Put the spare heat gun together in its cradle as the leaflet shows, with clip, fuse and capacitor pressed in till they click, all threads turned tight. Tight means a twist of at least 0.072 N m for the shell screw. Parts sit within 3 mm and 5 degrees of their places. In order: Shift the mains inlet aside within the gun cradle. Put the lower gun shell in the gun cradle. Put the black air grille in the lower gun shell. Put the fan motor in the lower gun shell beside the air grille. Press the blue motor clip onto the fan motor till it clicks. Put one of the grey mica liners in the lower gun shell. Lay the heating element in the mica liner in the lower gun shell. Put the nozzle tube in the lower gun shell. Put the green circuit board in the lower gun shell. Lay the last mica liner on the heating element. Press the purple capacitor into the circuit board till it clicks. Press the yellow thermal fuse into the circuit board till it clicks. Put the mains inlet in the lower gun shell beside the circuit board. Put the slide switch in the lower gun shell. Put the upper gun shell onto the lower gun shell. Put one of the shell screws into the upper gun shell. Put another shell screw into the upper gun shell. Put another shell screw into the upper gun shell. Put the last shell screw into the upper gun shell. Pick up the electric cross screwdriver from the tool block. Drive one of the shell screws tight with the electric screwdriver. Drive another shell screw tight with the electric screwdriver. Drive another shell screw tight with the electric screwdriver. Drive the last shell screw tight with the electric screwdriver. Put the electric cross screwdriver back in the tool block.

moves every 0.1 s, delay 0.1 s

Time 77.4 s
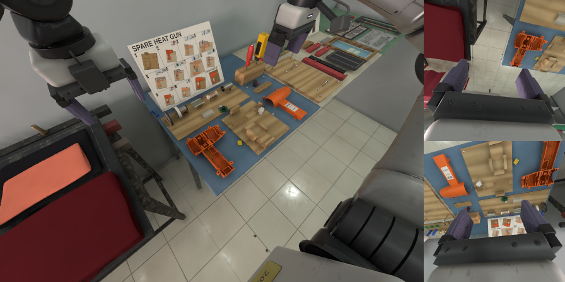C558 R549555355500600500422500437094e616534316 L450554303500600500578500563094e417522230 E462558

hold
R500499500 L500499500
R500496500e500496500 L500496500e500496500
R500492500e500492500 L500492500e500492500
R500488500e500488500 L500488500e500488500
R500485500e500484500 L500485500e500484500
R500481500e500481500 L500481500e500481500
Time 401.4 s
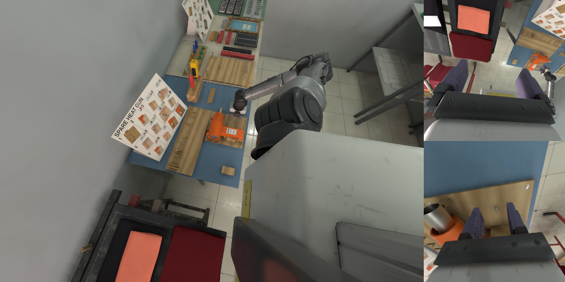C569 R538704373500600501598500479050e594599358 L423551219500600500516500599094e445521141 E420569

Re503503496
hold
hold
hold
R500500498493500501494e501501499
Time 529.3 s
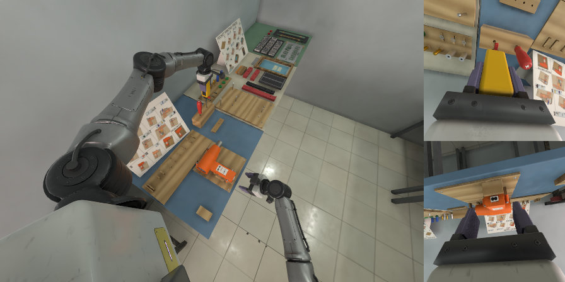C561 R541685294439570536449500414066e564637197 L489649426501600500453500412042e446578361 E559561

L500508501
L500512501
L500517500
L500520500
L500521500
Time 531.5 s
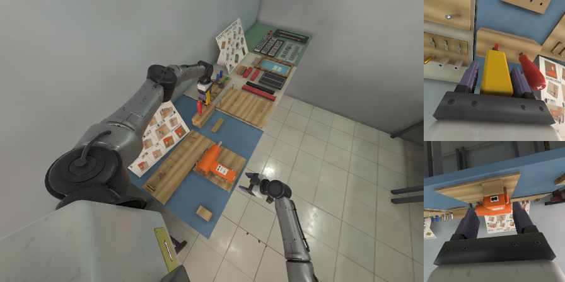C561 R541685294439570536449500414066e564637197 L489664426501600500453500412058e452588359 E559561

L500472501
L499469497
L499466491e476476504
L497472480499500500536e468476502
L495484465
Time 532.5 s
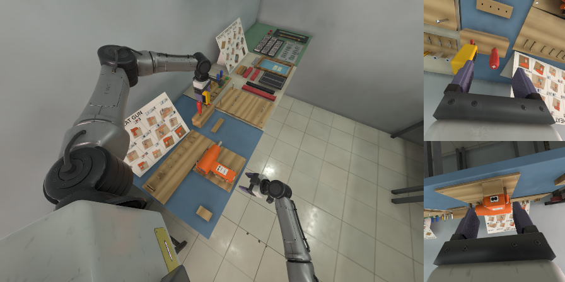C561 R541684294439570536449500414066e564637197 L487643404501600500452500412079e424572359 E559561

L499500492
L500500496500500500500
hold
hold
hold
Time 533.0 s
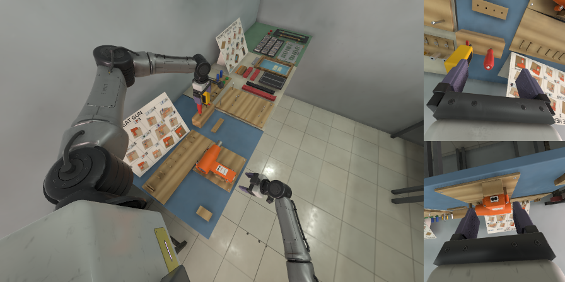C561 R541684294439570536449500414066e564637197 L486643401501600500453500412094e421572358 E559561

hold
hold
hold
hold
hold
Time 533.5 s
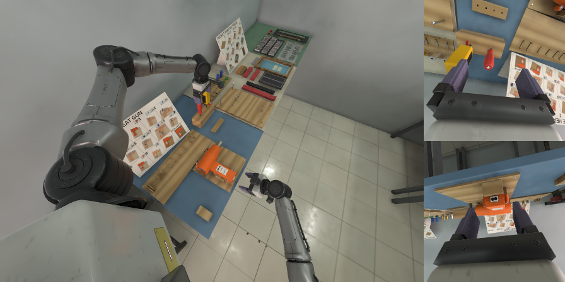C561 R541684294439570536449500414066e564637197 L486643401501600500453500412094e421572358 E559561

done
